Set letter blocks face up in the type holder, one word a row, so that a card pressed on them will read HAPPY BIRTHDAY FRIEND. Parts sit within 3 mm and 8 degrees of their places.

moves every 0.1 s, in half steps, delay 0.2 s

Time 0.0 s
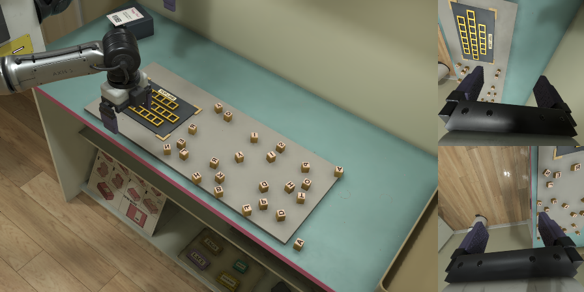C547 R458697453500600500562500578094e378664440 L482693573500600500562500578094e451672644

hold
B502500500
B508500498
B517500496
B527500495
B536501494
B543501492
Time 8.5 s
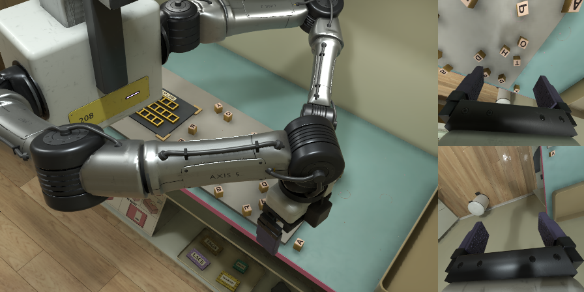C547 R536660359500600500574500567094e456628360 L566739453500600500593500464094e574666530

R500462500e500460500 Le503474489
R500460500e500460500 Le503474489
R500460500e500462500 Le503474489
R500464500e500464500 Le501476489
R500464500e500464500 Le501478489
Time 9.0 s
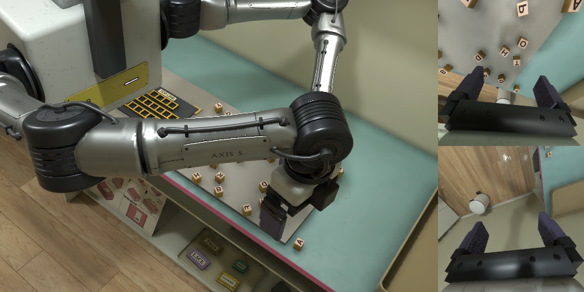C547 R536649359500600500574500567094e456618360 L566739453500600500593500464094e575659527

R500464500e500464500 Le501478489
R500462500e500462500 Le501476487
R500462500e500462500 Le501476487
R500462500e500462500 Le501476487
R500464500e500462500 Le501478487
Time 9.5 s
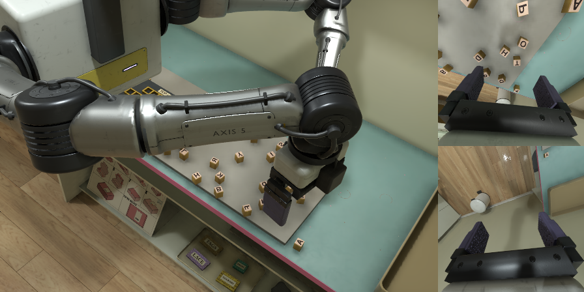C547 R536640359500600500574500567094e456608361 L566739453500600500593500464094e575653524

R500462500e500462500 Le501478487
R500462500e500462500 Le500478485
R500464500e500462500 Le500478485
R500462500e500462500 L500498500e500478485
R500460500e500462500 Le498480486
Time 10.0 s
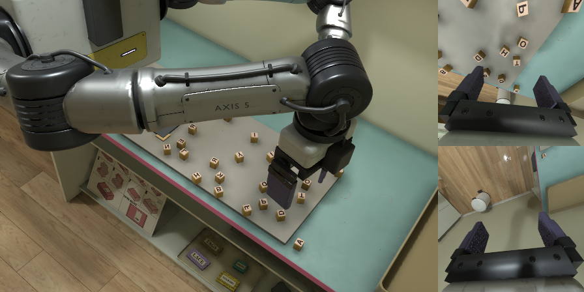C547 R536630359500600500574500567094e456598361 L566739453500600500593500464094e576647520

R500462500e500462500 Le498480486
R500464500e500462500 Le498480486
R500462500e500462500 Le498480484
R500460500e500462500 Le498480484
R500462500e500462500 Le498482484
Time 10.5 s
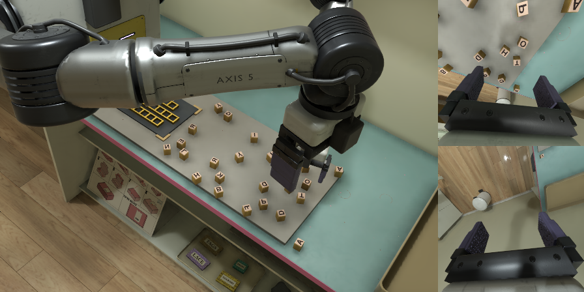C547 R536620359500600500574500567094e456588360 L566739453500600500593500464094e575642516

R500464500e500462498 Le497482486
R500466500e500462498 Le496480485
R500468500e499462496 Le497480482
R500470500e500466498 Le496482485
R500472500e500470498 Le497486486
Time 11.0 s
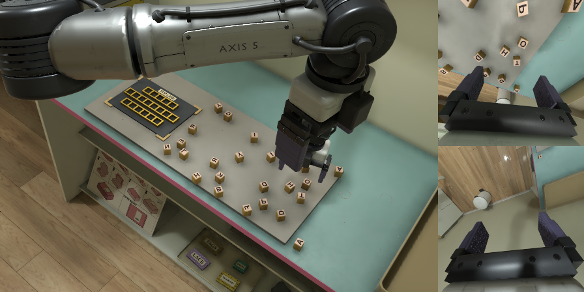C547 R537610359500600500574500567094e456578360 L566739453500600500593500464094e575637512

R500474500e500474500 L500498500e498488490
R500474500e500476500 Le498490490
R500478500e500478500 Le498490492
R500480500e500480500 Le496492493
R500484500e500482500
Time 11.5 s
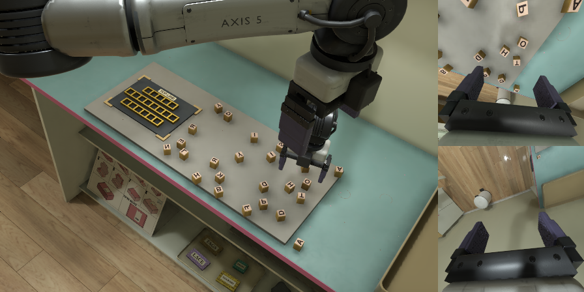C547 R537604359500600500574500567094e456571360 L566739453500600500593500464094e574633509

R500486500e500486500
R500488500e500490500
R500490500e500492500
R500492500e500494500 L500498500
Re500496500
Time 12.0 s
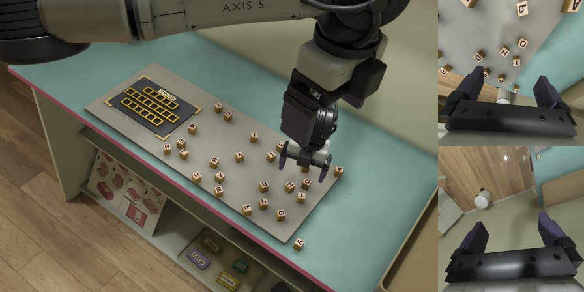C547 R537601359500600500574500567094e456567360 L566739453500600500593500464094e573632508

hold
hold
L499500502500494500460
L499500502500484500460
L497500505502466500460
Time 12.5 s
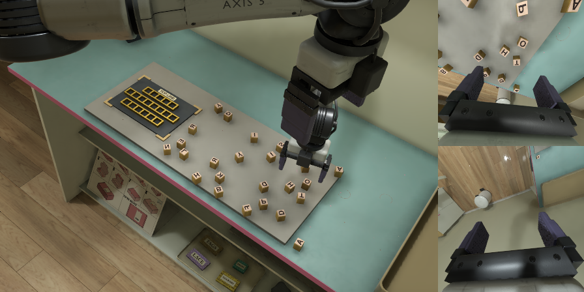C547 R537600359500600500574500567094e456567360 L566739453500600500594500465094e573632508

L495500505500452500500
L494498508500440500460
L491502513500430500460
L491510513500426500465e494512516
L491522515500428500500e492518508
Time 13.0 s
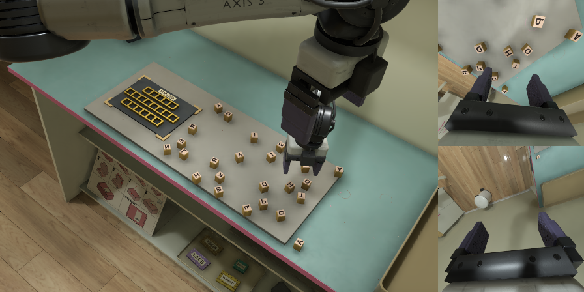C547 R537600359500600500574500567094e456567360 L565739455500600500598500518053e572634512

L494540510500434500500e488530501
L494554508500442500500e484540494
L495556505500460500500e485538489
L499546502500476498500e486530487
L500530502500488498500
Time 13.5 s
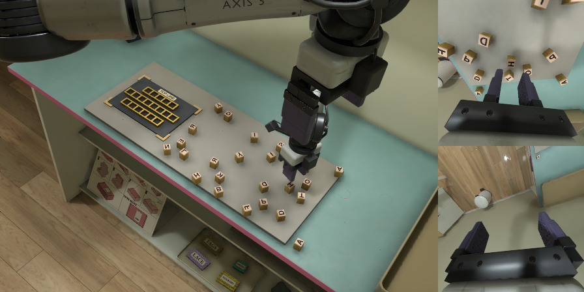C547 R537600359500600500574500567094e456567360 L563751457500600501578500563031e569642511

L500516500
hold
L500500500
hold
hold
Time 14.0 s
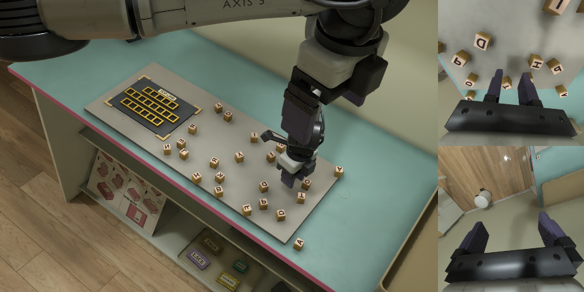C547 R537600359500600500574500567094e456567360 L563754458500600500575499566031e567645510

hold
L505500511500502500500
L508500525500504500500
R500500500 L515500544500506500500
L518500553500508502500
L517500549500508500500
L511500534
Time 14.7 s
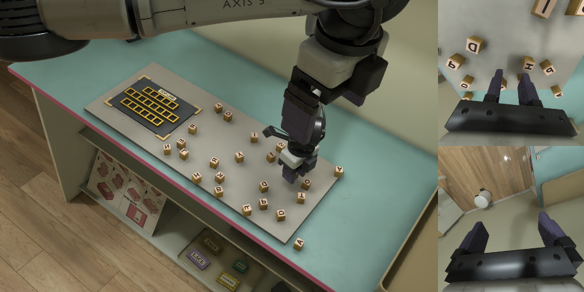C547 R537600359500600500574500567094e456567360 L566754465500600500578500562031e568643515

L504500515500502500500
hold
hold
hold
hold
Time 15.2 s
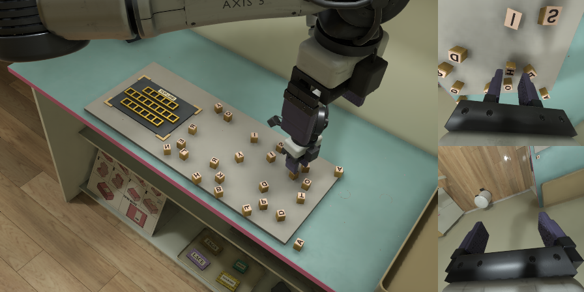C547 R537600359500600500574500567094e456567360 L568754470500600500580500561031e568642518

L500504500
L500508498
L500514498
L500518498
L500526500
L500532500
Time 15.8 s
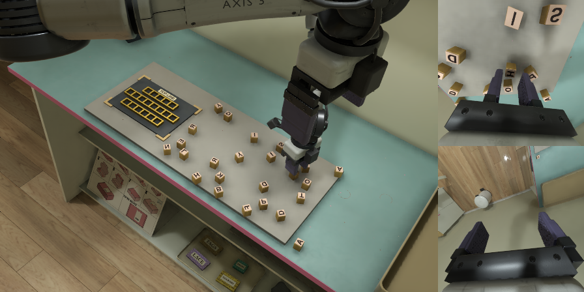C547 R537600359500600500574500567094e456567360 L568757470500600500580500561031e567644517

L500526500
L500514500
L500506500
hold
hold
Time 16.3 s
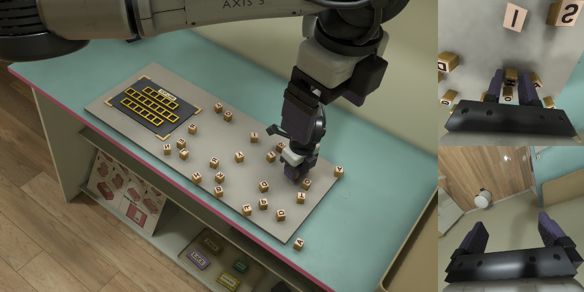C547 R537600359500600500574500567094e456567360 L567762470500600500580500561031e565647514

L500500500498502500469
hold
L500500500500500500500
hold
hold
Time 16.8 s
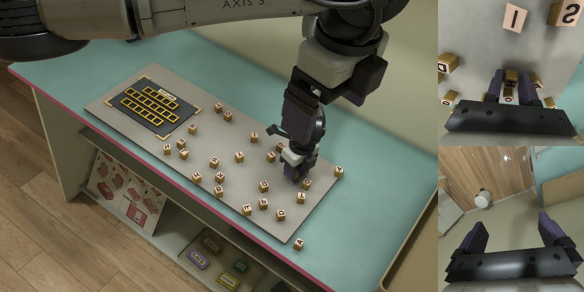C547 R537600359500600500574500567094e456567360 L567762470500600500580500560024e565647515

hold
hold
hold
L500484500e509486502
L499466502
L496448507
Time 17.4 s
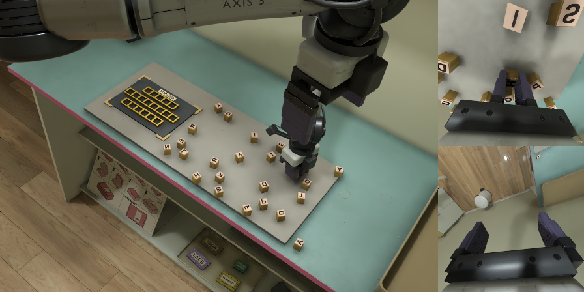C547 R536600359500600500574500567094e456567360 L567760469500600500580500560019e566647515

L483442513
L461456526500498502500
L439480545500496502500
L413496564500494500500
L399500573500494500500e482502552
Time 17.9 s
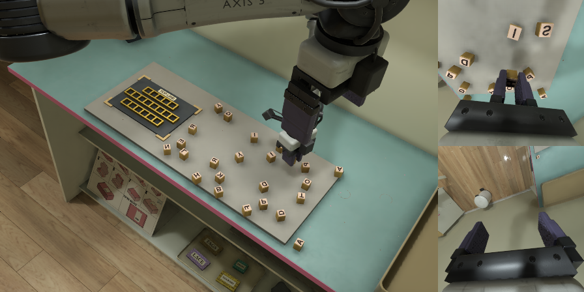C547 R537600359500600500574500567094e456567360 L558750477500600500579500562019e568639525

L390500578500492500500e478506551
L388500578500490500500e476508550
L389502580500490500500
L391502582500488502500
L389500580500488502500
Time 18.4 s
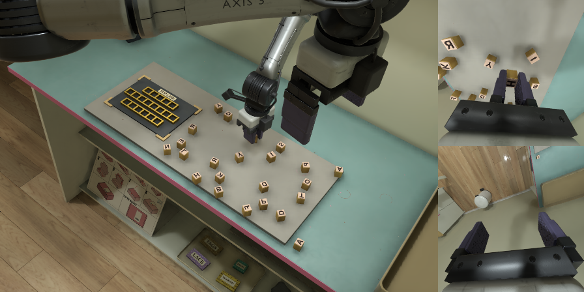C547 R537600359500600500574500567094e456567360 L529750498500600500573500568019e562641539

L390500580500488500500
L390500578500488500500e463526534
L390500580500490500500e464528528
L390500578500492500500e459532527
L392500577500492500500e454534528
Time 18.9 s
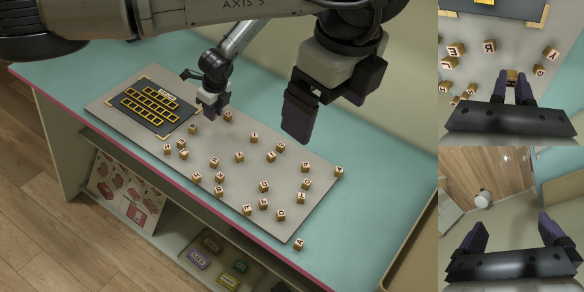C547 R537600359500600500574500567094e456567360 L500750519500600500566500575019e552647549

L403500571500494500500e455532526
L418502560500496500500e458528521
L441508542500496502500e468524512
L463514526
L487522512
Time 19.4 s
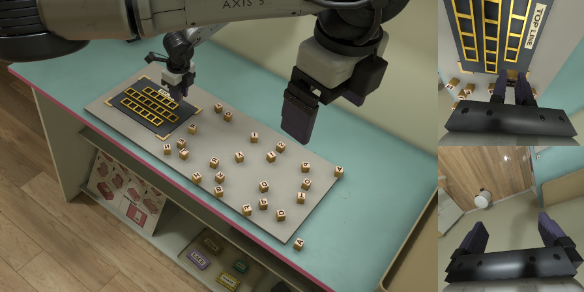C547 R536600359500600500574500567094e456567360 L478751535500600500562500578019e541655556

L497528503
L500526500
L500516500
L500506500
L500502500
